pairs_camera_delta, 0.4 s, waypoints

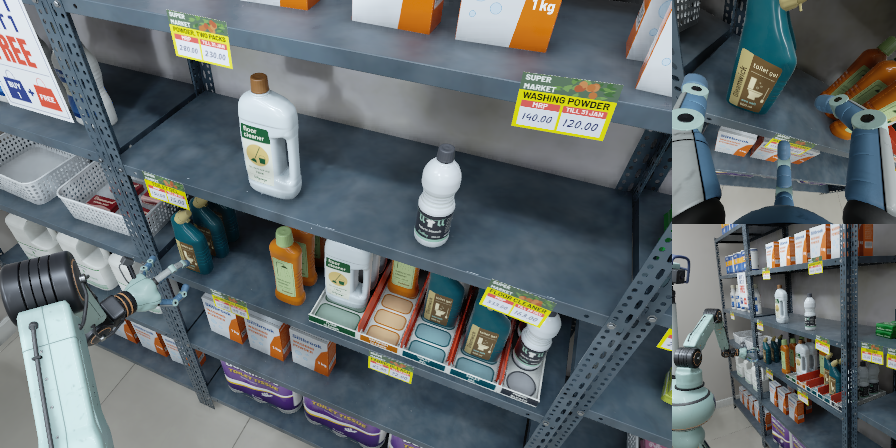R -413 129 1266, 52 -37 77, 84 37 -39, 105, tips 0 -93 142, 41 24 147, -36 21 146. Base. Camera 1071, 0 -72 -69

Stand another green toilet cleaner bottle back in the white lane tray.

position x=+0 y=+0 z=+0 rotation rx=+0.0 ry=+0.4 rz=+0.4 grip=-16 thumb thumb_x=+0 thumb_y=-20 thumb_z=-16 index index_x=-21 index_y=-13 index_z=+0 middle middle_x=+19 middle_y=-10 middle_z=+0 | base forward=+0 left=+0 turn_left=+0.0
